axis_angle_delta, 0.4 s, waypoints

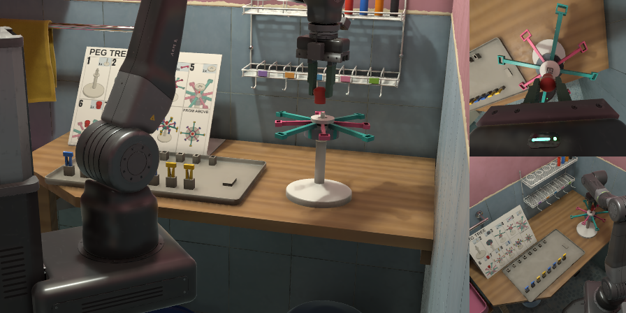R 574 102 256, 0 0 -100, 50 -86 0, 30. Base. Camera -300 -1208 609, 43 85 -31, 90 -45 1

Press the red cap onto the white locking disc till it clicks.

position: 0.6 -0.3 -1.5; rotation: -0.37 -0.93 -0.08 0.3; gripper: 2.0
base: 0.0 0.0 0.0
